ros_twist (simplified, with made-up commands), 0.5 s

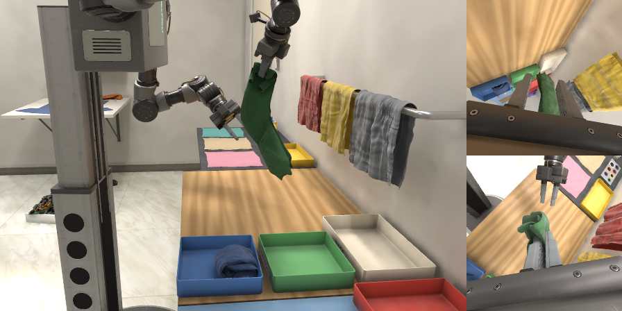R 441 21 456, -20 55 -81, 52 76 39, 6. L 380 200 230, 58 -58 -57, 77 15 62, 41. Base. Camera 362 -1164 537, -1 96 -28, 100 1 1

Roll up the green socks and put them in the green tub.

right_twist: {linear: {x: 0.008, y: 0.010, z: -0.002}, angular: {x: -0.03, y: -0.28, z: 0.43}}
right_gripper: {position: 0.004}
left_twist: {linear: {x: 0.000, y: 0.000, z: 0.000}, angular: {x: 0.00, y: 0.00, z: 0.00}}
left_gripper: {position: 0.041}
cmd_vel: {linear: {x: 0.000, y: 0.000}, angular: {z: 0.000}}
